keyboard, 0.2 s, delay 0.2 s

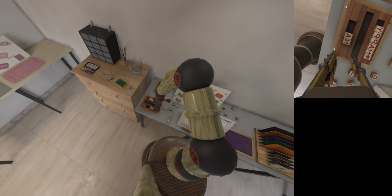R 103 876 402, 0 100 0, 10 0 99, 38. Base. Camera 960, 0 86 50, 100 0 0

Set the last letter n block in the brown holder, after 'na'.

> d41 s19 q14
